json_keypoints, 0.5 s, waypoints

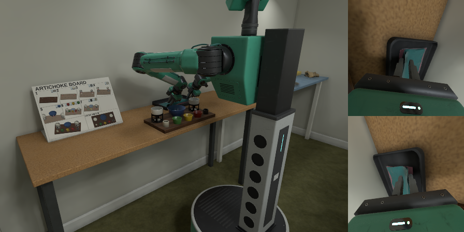R 642 -172 41, 57 -1 -82, -82 0 -57, 16. L 643 13 40, 58 0 -82, 82 0 58, 16. Base. Camera -588 986 523, 72 -59 -35, -64 -77 -1
{"right": {"points": [573.1, -170.7, 140.0, 656.3, -171.7, 51.7, 626.8, -171.6, 31.2]}, "left": {"points": [573.9, 13.4, 138.1, 657.8, 13.5, 50.5, 628.4, 13.5, 29.7]}, "base": [0.0, 0.0, 0.000]}

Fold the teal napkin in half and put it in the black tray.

{"right": {"points": [570.1, -170.4, 143.8, 653.5, -172.1, 55.7, 624.0, -171.8, 35.1]}, "left": {"points": [571.8, 13.5, 142.6, 655.0, 13.3, 54.3, 625.5, 13.1, 33.8]}}
